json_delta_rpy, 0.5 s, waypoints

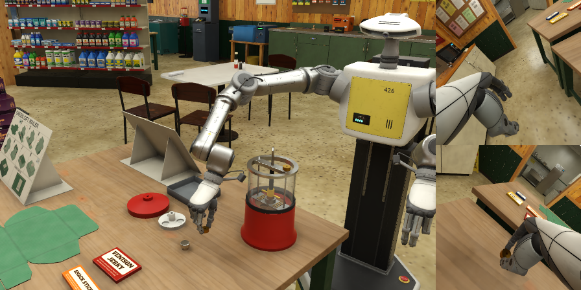R 812 -271 100, -1 0 -100, 100 2 -1, 10, tips 16 32 134, 17 67 136, 7 49 67, -11 46 60. L 600 273 204, 0 0 -100, -98 -17 0, 56, tips 13 -15 134, 26 -87 135, 7 -87 135, -11 -43 72. Base. Camera 1569 411 794, -72 -59 -37, -64 77 0

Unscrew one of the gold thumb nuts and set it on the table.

{"right": {"position": {"x": 3.7, "y": -0.5, "z": -76.8}, "rotation": {"roll": -0.2, "pitch": -0.8, "yaw": -0.7}, "grip": 0.00, "thumb": {"thumb_x": 1.4, "thumb_y": 16.8, "thumb_z": -4.9}, "index": {"index_x": 2.9, "index_y": -17.7, "index_z": -5.8}, "middle": {"middle_x": 0.0, "middle_y": -0.5, "middle_z": 0.4}, "ring": {"ring_x": 0.0, "ring_y": -0.6, "ring_z": 0.2}}, "left": {"position": {"x": -0.1, "y": -0.2, "z": 0.0}, "rotation": {"roll": -0.1, "pitch": 0.0, "yaw": 0.0}, "thumb": {"thumb_x": 0.1, "thumb_y": 0.1, "thumb_z": 0.0}, "index": {"index_x": 0.0, "index_y": 0.2, "index_z": 0.0}, "middle": {"middle_x": 0.0, "middle_y": -0.1, "middle_z": 0.0}, "ring": {"ring_x": 0.0, "ring_y": -0.7, "ring_z": -0.4}}}
